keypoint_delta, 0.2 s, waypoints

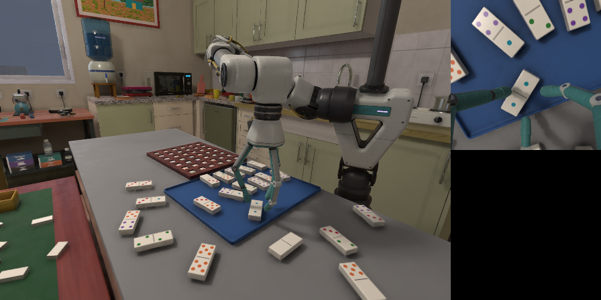R 93 286 500, 0 100 0, 98 0 -21, 48, tips 0 -30 200, 26 15 200, -26 15 200. Base. Camera 330, 1 30 95, 100 -2 0

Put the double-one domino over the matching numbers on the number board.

R500503500504500499495499500t500499500i500499500m500500500 B500500500
